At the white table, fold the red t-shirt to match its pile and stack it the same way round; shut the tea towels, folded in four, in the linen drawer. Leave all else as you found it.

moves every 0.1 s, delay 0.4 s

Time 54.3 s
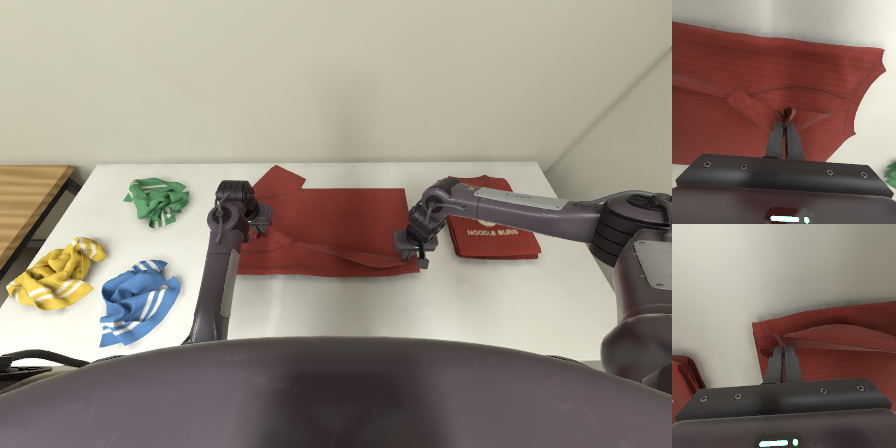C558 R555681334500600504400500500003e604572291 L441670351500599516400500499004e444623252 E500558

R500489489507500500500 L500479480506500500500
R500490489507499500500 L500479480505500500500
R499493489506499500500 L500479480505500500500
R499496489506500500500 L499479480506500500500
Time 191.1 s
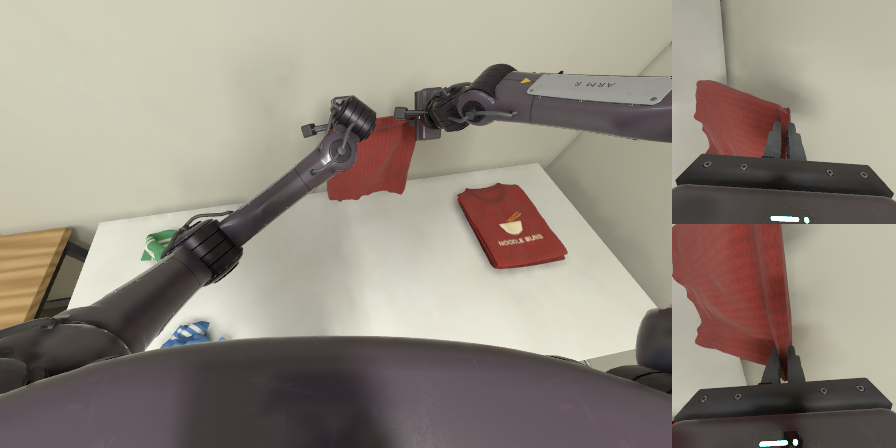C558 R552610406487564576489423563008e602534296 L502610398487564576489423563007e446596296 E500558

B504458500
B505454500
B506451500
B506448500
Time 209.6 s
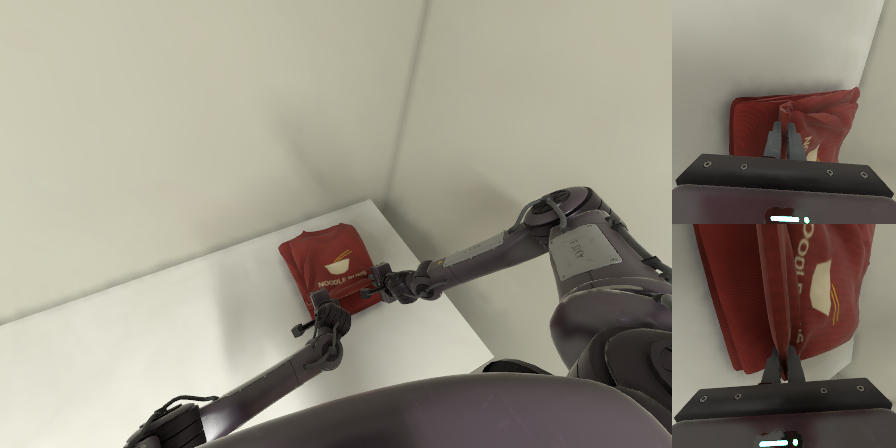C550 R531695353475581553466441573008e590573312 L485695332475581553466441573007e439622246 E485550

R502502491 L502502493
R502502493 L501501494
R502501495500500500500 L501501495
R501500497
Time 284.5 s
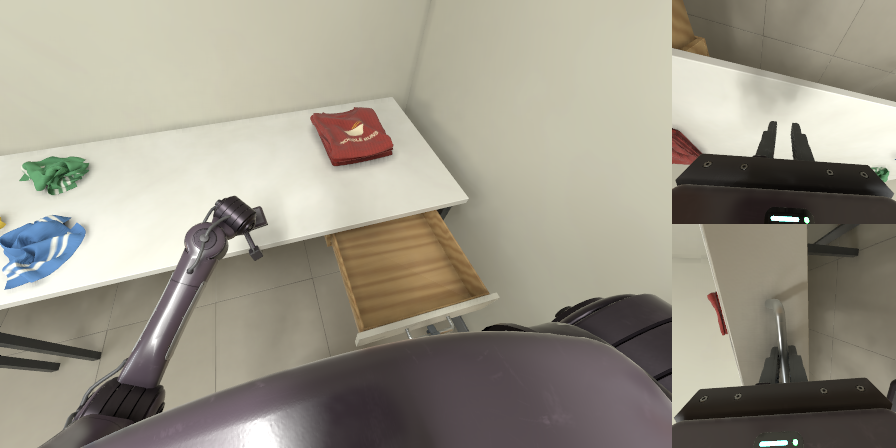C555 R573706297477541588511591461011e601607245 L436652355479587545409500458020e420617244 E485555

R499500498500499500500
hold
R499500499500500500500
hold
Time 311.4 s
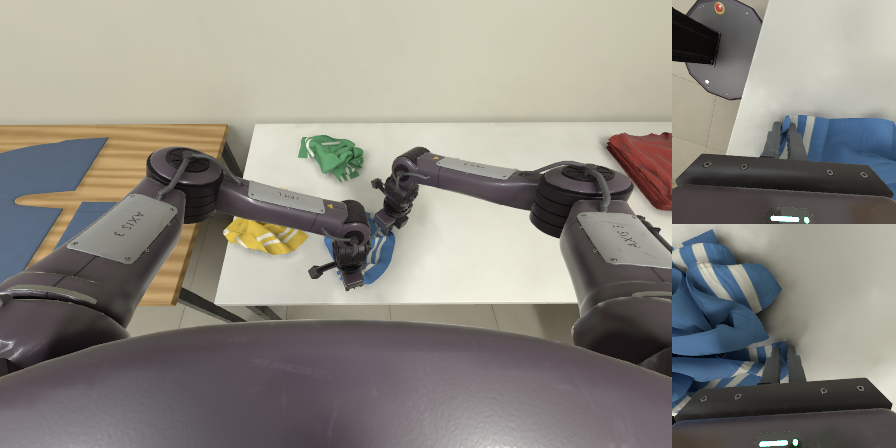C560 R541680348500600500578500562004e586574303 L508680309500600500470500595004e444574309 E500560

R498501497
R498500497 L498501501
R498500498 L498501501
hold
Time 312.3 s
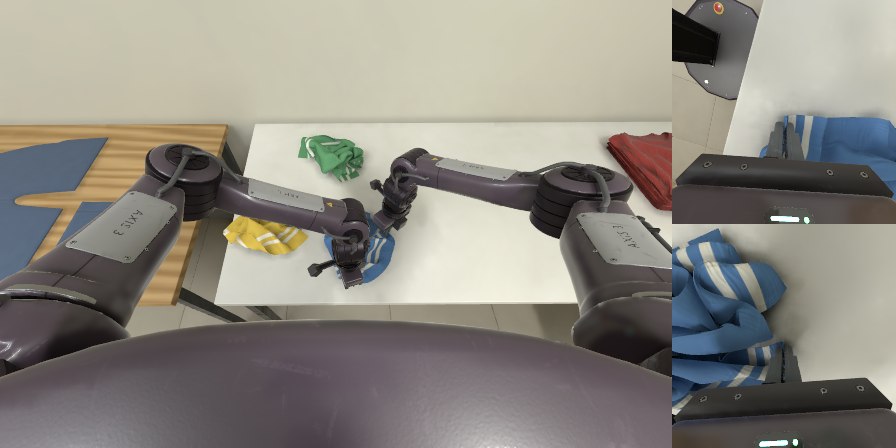C560 R540680347500600500578500562001e586574302 L507680310500600500470500595003e444572310 E500560

R500487499 L499487498
R499485499 L499486499
R499486499 L499487499
R499489499 L499489499
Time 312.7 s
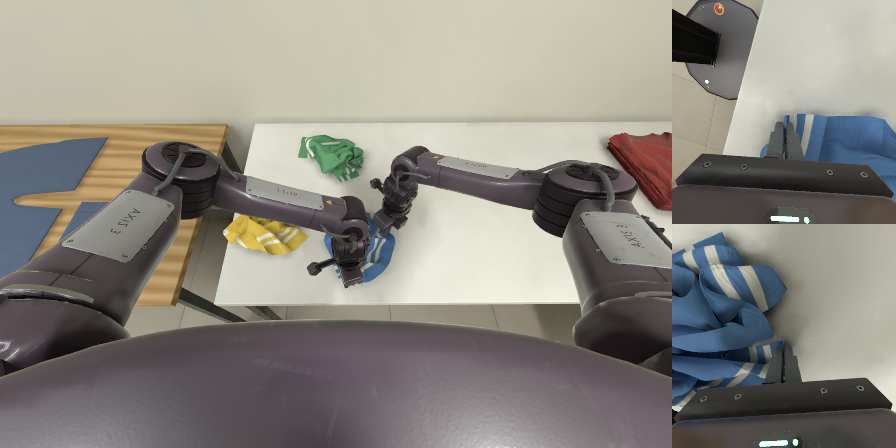C560 R540678347500600500578500562001e587574302 L507678310500600500470500595003e443572310 E500560

R500491499 L500492499
R499493499 L499494499
hold
hold
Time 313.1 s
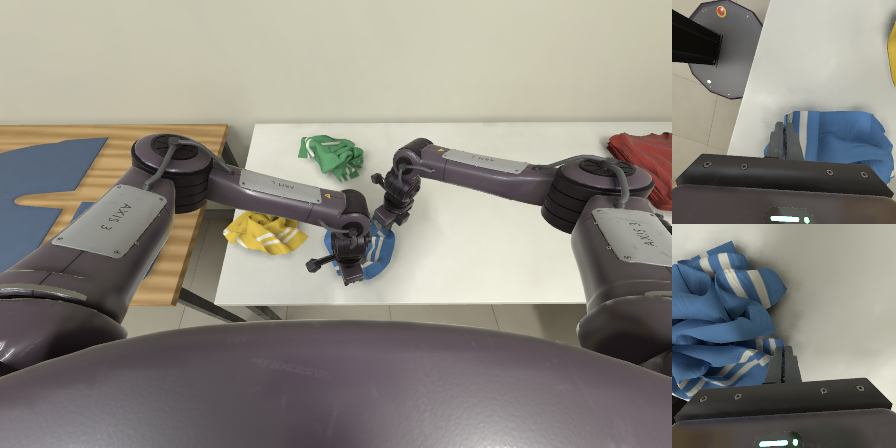C560 R540673347500600500578500562001e589571302 L507673310500600500470500595002e442569311 E500560

hold
hold
R500495499501502500500 L499496500
R501491499502505500500 L498492500501500500500
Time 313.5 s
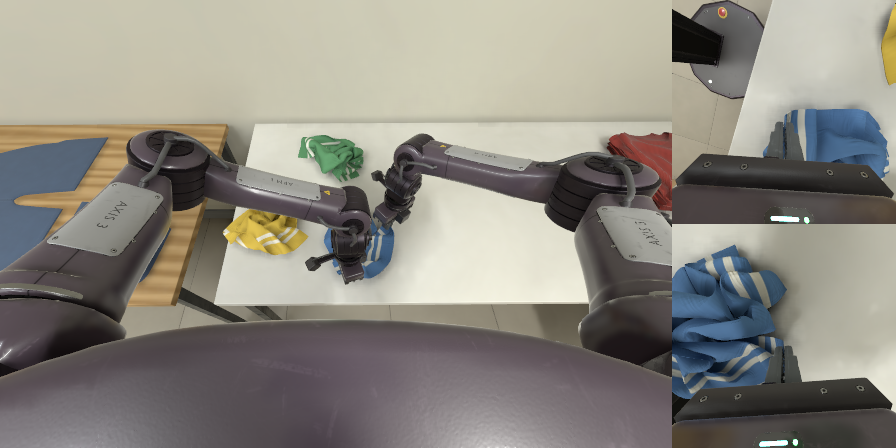C560 R540671347500600500578500562001e590570302 L507671310500600500470500595002e441568311 E500560

R501486500502507500500 L498487501502501500500
R501483500502509500500 L497484502503501500500
R502478500503512501500 L496480503503501500500
R502475500504514501500 L495477504504501500500
R503473501504515501500 L495476504504501500500e494482503
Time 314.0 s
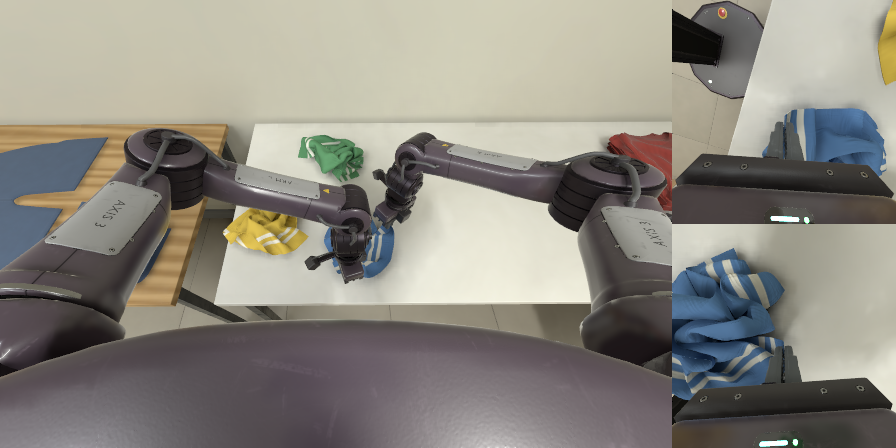C560 R540669347500600501580500559001e591569301 L507669310500600501470499595002e441567311 E500560

R503473500504515501500 L495476504504501500500e497482502
R502474500504515501500e507486498 L495476504504500500500e497478503
R501475502505515501500e505483500 L495477505504501500500e499475503
R502478501504515502500e507488498 L494477507504502501500e496477500
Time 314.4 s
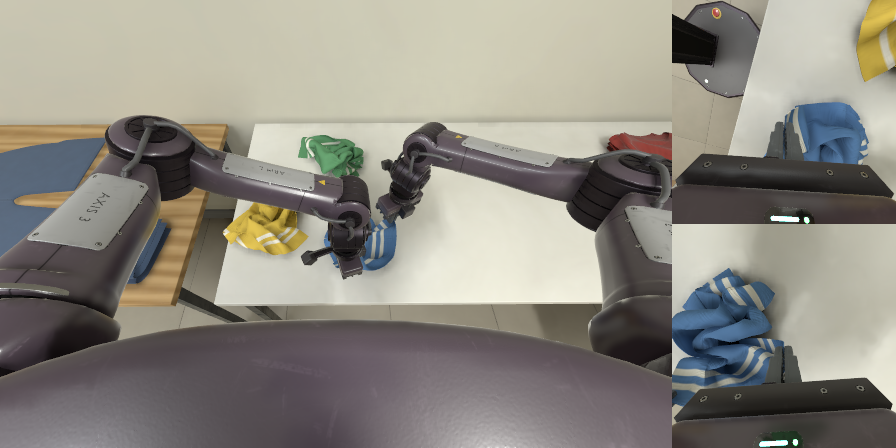C560 R541660348499600506589498545001e596566299 L505661312500600505472495596002e438562312 E500560

R502480501504514503500e503496498 L493477508505501501500e496480500
R502481502505514504500e510496493 L493478510507502501500e498477500
R502482501506513505500 L493479511507503501500e500472498
R502483501506513506500 L493480511507502501500e498478498
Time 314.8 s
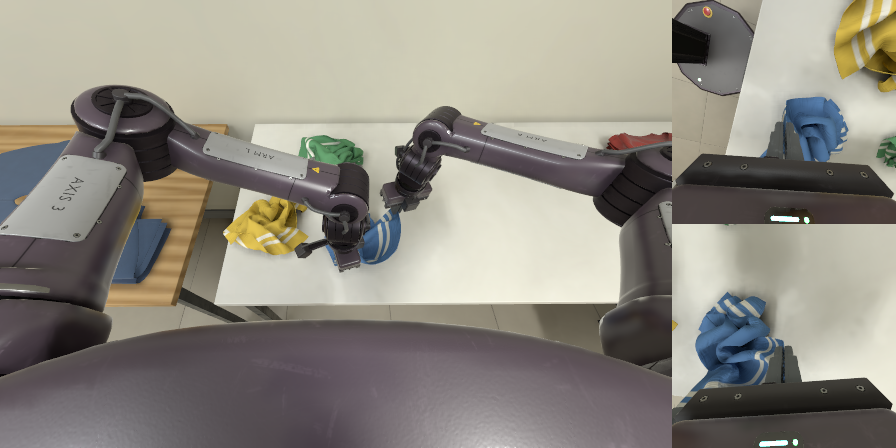C560 R542649349499599513597498523001e600561298 L504651314500599511473489596002e437552313 E500560

R501484502505514505500 L492481512507502501500e495485498
R501484503505514505500 L491481514508503501500e493485497
R500485502505513505500 L490482514508503501500e494487497
R501483503505513505500 L492481514508502501500e496481496
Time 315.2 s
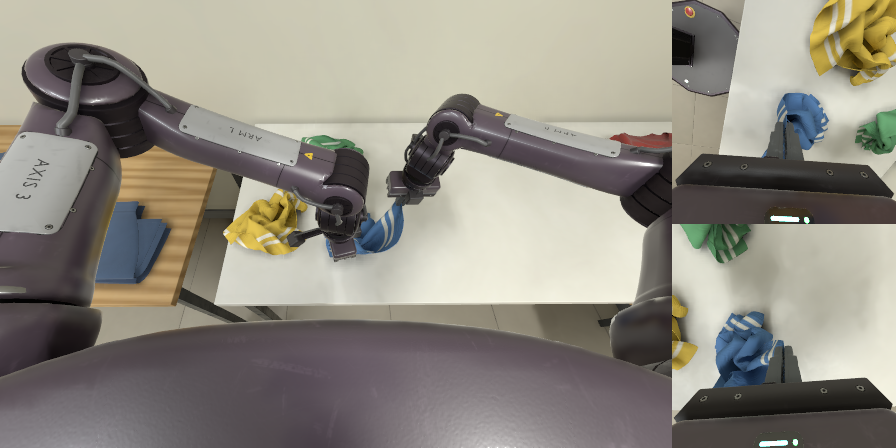C560 R544640349497598521600503502001e605558294 L501641319499598520476480595002e436541313 E500560

R501483503506513505500 L493480513507502501500e499475494
R502484502506514506500 L492481513507503501500e497478493
R502484502505514506500 L492481513508503501500e493486495
R501484502505513505500 L492481514508502501500e492490496
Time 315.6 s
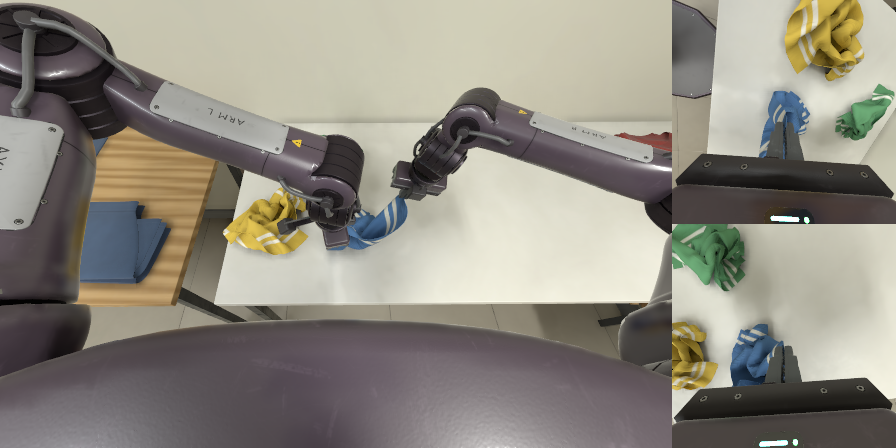C560 R545634351494595529598512482001e610557291 L497633325499595531480469593002e433535312 E500560

R500484503506513505500 L491481514507502501500e492490495
R501484502505514505500 L491481513507502501500e492491495
R501484502505514505500 L492480513508503501500e492490494
R501484502505513505500 L493480513508503501500
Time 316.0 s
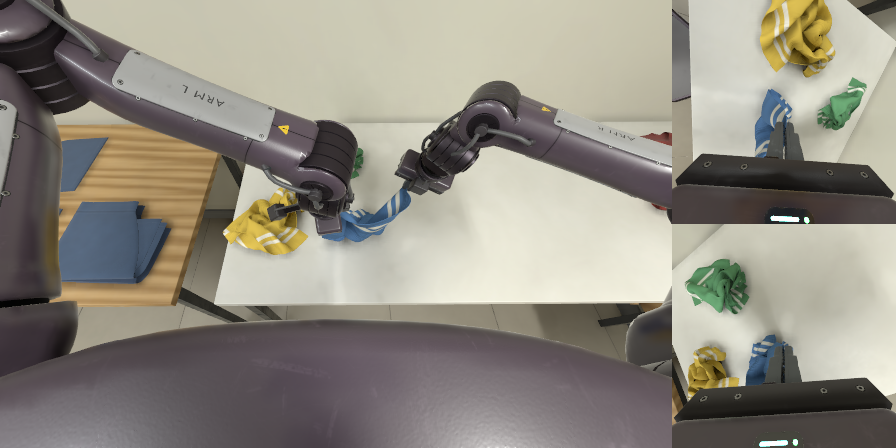C560 R546627353493592538590523463001e613556287 L494624331499591542484459590002e431525309 E500560

R502484502505513505500 L493480513508502501500
R501483502506514505500 L493480513508502501500
R501482503506514505500 L494480512508501501500
R501481503506512506500 L494479512508501501500
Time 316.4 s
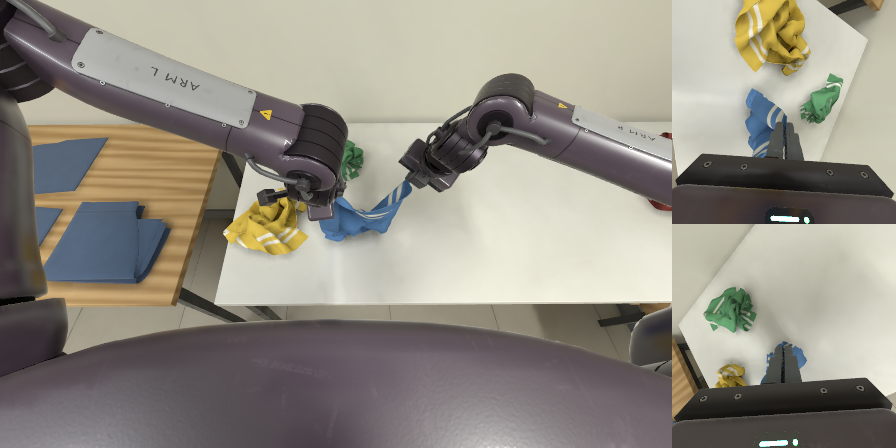C560 R546620354494588547579533448001e614555286 L491616338499586551488449585002e428520306 E500560

R501480503507511507500 L495479512508501501500
R501478504508510508500 L495479512508501501500
R501476504509509509500 L495479511508501501500e498490494
R501475504509508509500 L495478511508501501500
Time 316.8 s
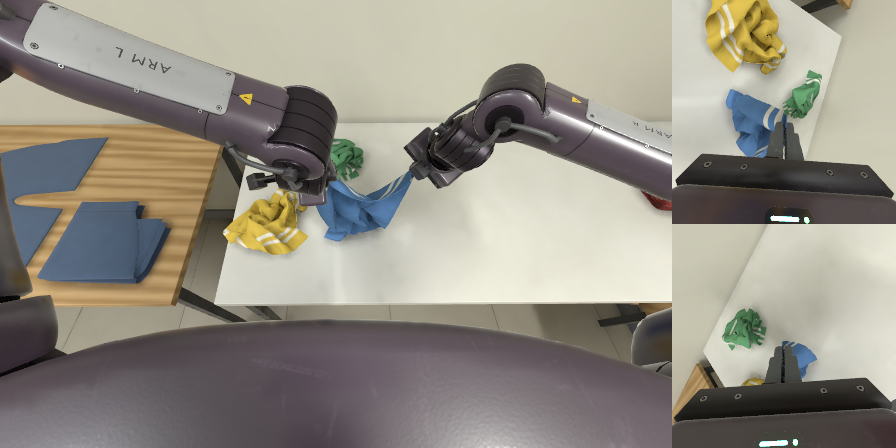C560 R547613356498583555564544436001e615554285 L489607344499579561491439579002e425516304 E500560

R501474505509508509500 L496478511508501502500
R501474505509508510500 L496478512508501501500
R500474505510508510500 L496479512508501501500
R500474505510508509500 L495479512508501501500
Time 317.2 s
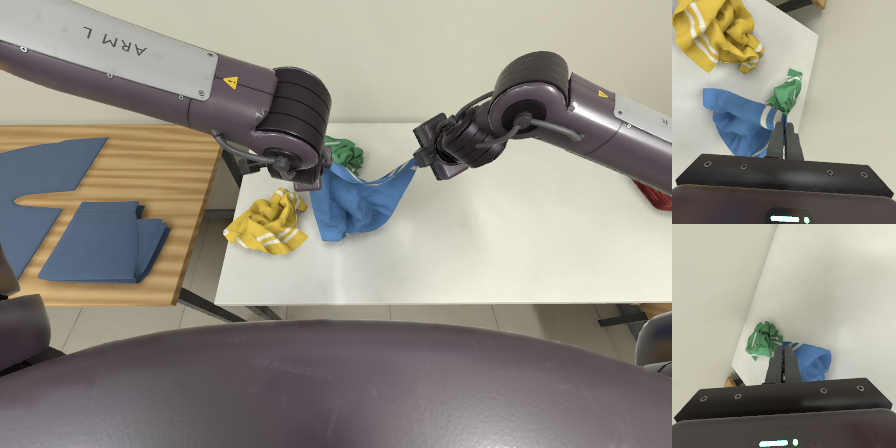C560 R548603358498576565547558434001e617552282 L487598350499571570494430571002e423512301 E500560

R500473505509508509500 L495479511508501501500
R500473505509508509500e501494498 L495478511509501501500
R500474505509508509500 L495479511509501501500
R500478504508507508500 L496482510507500501500
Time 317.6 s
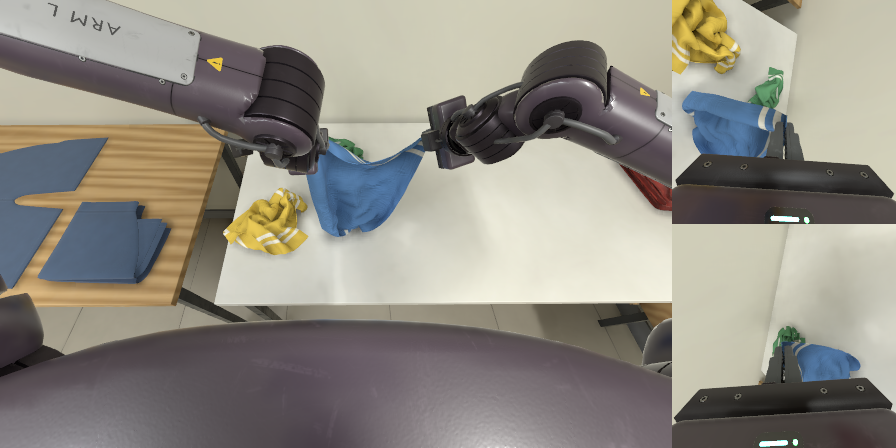C560 R549592361496566575530573438001e620551278 L485589356499563578496422563002e422509299 E500560

R500482503507506506500 L497485508506500501500e498494496
R500486502505505505500 L498488505504501500500
R500489501504503504500 L498491503503501500500
hold
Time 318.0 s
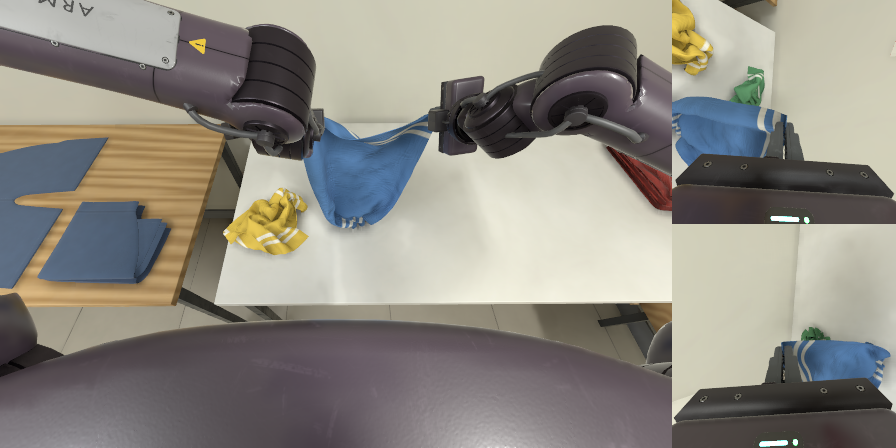C560 R550581363497554584511584446001e621549277 L484580361499553585499415553002e420507297 E500560

R499498498
hold
hold
hold
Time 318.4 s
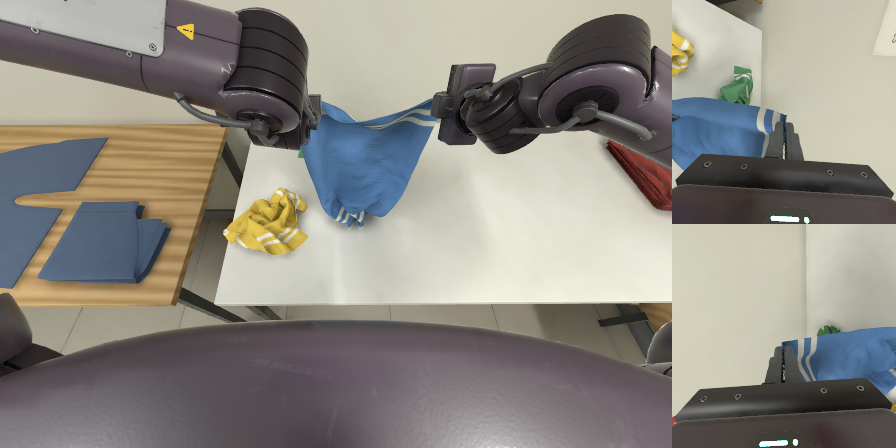C560 R550575365499547588501588453001e621549277 L483575364500547588500412547002e419505295 E500560

hold
R498499499
R497498499
hold
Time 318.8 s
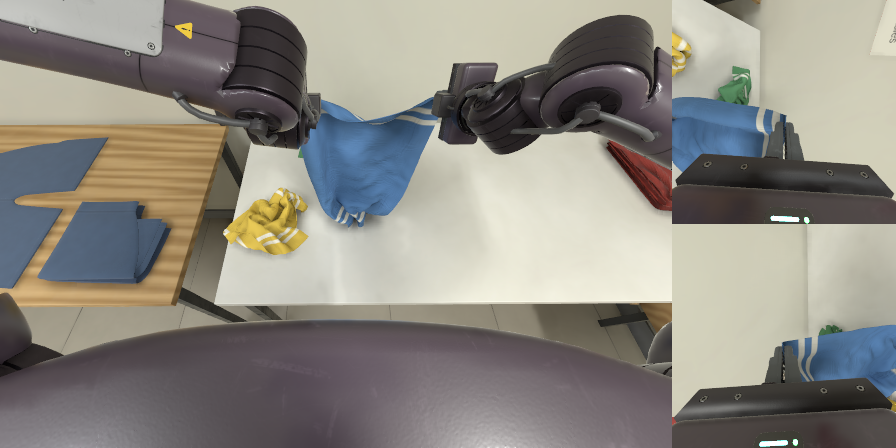C560 R550575365499547588500588453001e621549277 L483575365500547588500412547002e419505295 E500560

hold
R499499498
hold
R499497498 L499497499
